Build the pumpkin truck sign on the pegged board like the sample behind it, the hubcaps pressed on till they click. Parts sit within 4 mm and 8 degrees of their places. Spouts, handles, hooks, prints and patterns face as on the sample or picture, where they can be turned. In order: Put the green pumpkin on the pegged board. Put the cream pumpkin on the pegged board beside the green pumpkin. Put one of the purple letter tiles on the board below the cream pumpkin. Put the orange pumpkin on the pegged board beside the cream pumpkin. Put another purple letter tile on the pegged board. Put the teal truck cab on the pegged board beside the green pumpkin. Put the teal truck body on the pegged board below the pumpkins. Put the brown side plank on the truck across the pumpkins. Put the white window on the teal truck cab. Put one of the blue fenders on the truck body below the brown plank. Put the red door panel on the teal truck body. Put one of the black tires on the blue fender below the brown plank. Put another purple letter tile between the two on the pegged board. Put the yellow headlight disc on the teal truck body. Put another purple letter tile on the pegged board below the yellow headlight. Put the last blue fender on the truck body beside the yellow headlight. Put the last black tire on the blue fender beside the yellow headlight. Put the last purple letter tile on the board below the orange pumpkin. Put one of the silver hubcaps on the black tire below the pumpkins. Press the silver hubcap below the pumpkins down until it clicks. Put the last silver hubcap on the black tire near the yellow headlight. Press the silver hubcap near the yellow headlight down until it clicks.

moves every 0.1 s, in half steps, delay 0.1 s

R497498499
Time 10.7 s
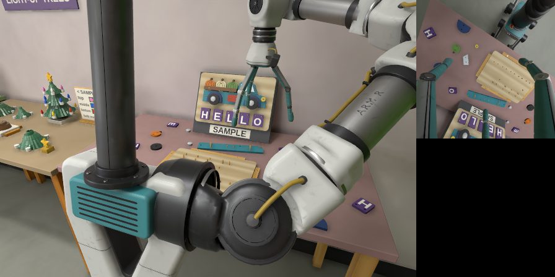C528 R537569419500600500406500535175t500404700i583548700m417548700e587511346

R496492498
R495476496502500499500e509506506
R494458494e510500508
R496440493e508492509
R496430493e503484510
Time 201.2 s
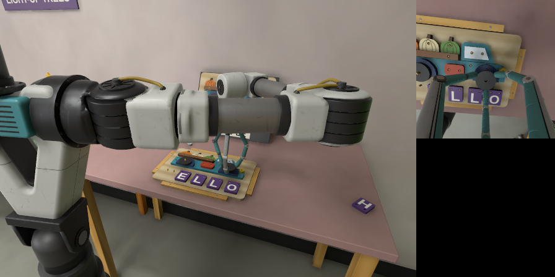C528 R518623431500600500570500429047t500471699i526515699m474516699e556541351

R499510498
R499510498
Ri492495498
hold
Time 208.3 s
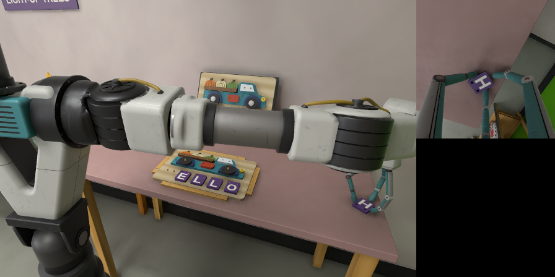C528 R622633393500600500588500453046t500470699i523513698m473516699e554544335

hold
hold
hold
hold
R496480498m504493499
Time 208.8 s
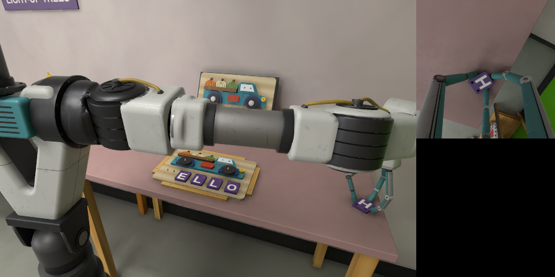C528 R622633393500600500588500453043t500470699i520511698m475517699e554544335

R495458499502504499500
R487430501502516499500
R472410503502530499500
R447412509500542500500
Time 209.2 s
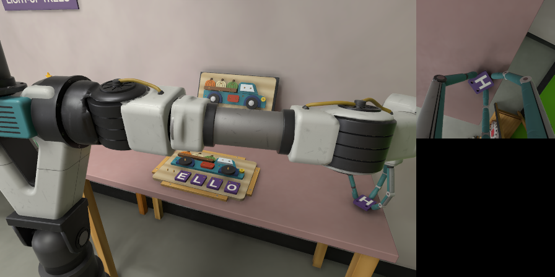C528 R622628393500600500587500451043t500470700i520511698m474516699e554543333

R421426516500548500500e492506463
R400450521500550500500e489510460
R386472525500552500500e489514460
R380486526499552503500
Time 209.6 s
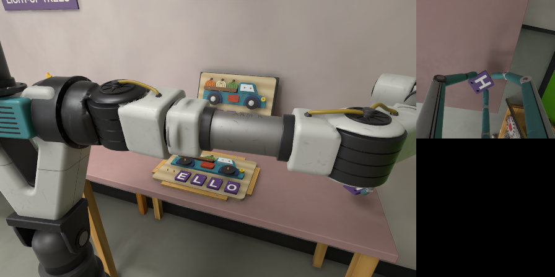C528 R612617395501600501573500431043t500470700i520511698m474516699e552544326

R377494525499554503500
R376496526499552503500
R376498526501552502500e493504481
R376498526501552502500e495510484
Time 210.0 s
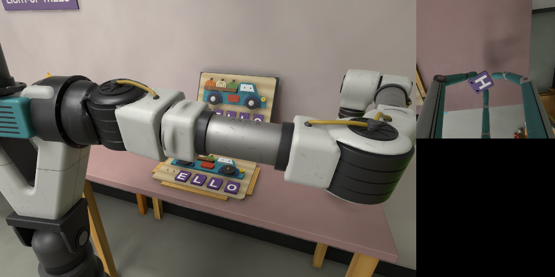C528 R593615399501600500550500413043t500470700i520511698m474516699e550545320

R378498527501554502500
R378496527501554502500
R378496527501554502500
R376498526501552502500
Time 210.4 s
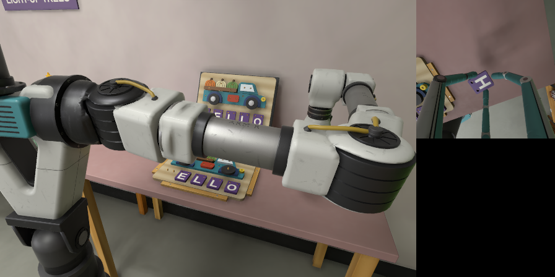C528 R574615404501600500523500403043t500470700i520511698m474516699e549546317

R376498526501552502500e506502513
R377498525501552502500e507502519
R378496527500554500500e509502527
R378496527498554501500
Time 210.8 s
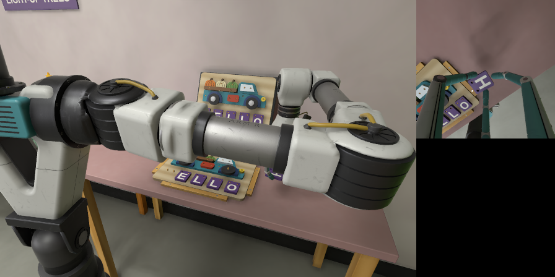C528 R554615409501600501494501400043t500470700i520511698m474516699e549546319

R378496527501552502500
R378498527501552502500
R377498525501552502500
R377498525501554502500
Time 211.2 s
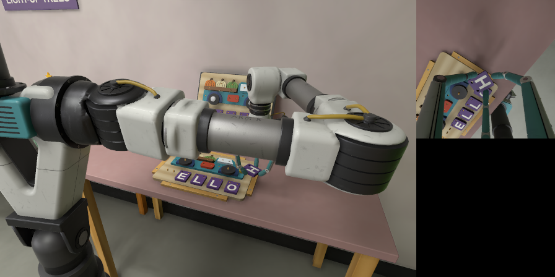C528 R535615413501600501466501406043t500470700i520511698m474516699e551544326

R377498525499554503500
R377498525499554503500
R377498525500552500500
R377498528500552500500
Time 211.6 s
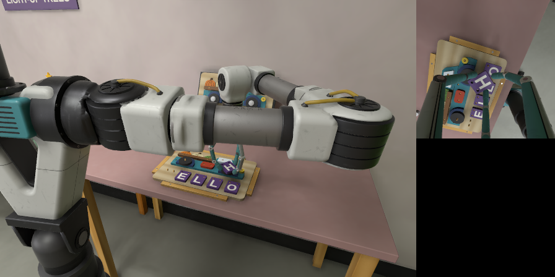C528 R516615417500600500440501420043t500470700i520511698m474516699e554542338

R377498528500552500500e509482614
R378498527501554502500e499482618
R378496527501554502500e491478625
R377498525501554502500e485480629
